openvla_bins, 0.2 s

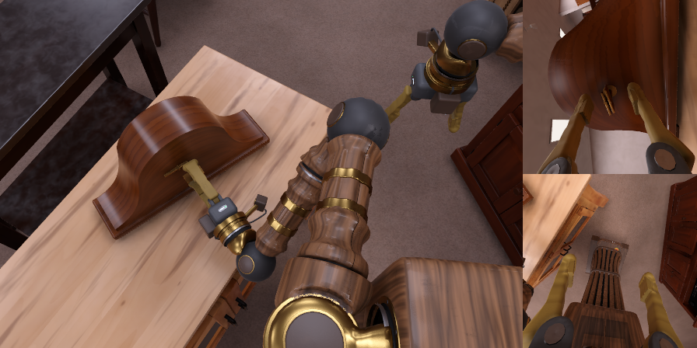R 277 -94 708, 2 43 90, 99 8 -6, 100. L -131 6 809, -58 -73 36, -2 45 89, 56. Camera 1648, -2 -43 -90

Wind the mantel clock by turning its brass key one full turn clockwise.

128 128 128 128 128 128 255 128 128 128 132 133 126 144
